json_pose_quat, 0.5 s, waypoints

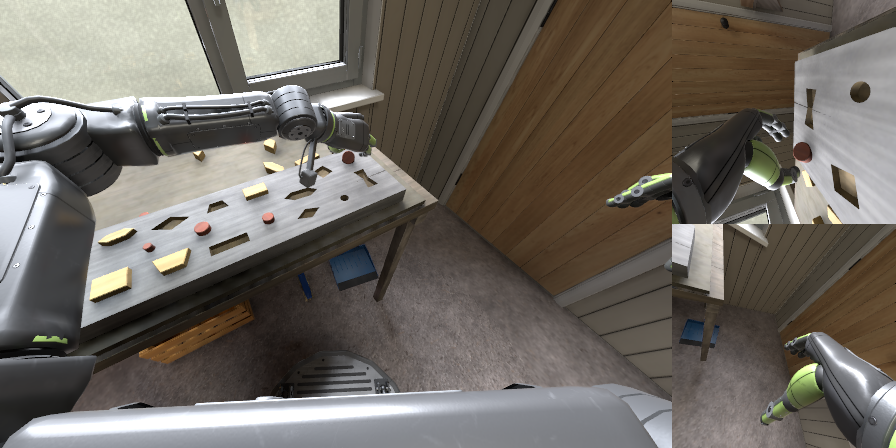R 279 -471 160, 1 0 -100, 99 -16 1, 96, tips 15 -12 123, 21 106 124, 4 106 125, -13 107 122, -28 104 102. L 592 -58 103, 71 -2 -71, 3 100 0, 49, tips 15 -15 124, 24 -79 126, 6 -79 125, -10 -40 66, -21 -39 60. Base. Head -2 51. Camera 96 -5 424, 63 -2 -78, -4 -100 0
{"right": {"position": [0.279, -0.471, 0.160], "rotation": [0.002, 0.762, 0.647, 0.005], "gripper": 0.096, "thumb": [0.015, -0.012, 0.123], "index": [0.021, 0.106, 0.124], "middle": [0.004, 0.106, 0.125], "ring": [-0.013, 0.107, 0.122], "little": [-0.028, 0.104, 0.102]}, "left": {"position": [0.592, -0.058, 0.103], "rotation": [0.383, 0.014, 0.923, -0.003], "gripper": 0.049, "thumb": [0.015, -0.015, 0.124], "index": [0.024, -0.079, 0.126], "middle": [0.006, -0.079, 0.125], "ring": [-0.010, -0.040, 0.066], "little": [-0.021, -0.039, 0.060]}, "base": [0.000, 0.000, 0.000], "head": [-0.041, 0.893]}

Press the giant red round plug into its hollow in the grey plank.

{"left": {"position": [0.599, -0.058, 0.092], "rotation": [0.384, 0.013, 0.923, -0.003], "gripper": 0.039, "thumb": [0.015, -0.021, 0.124], "index": [0.024, -0.074, 0.126], "middle": [0.006, -0.074, 0.125]}}
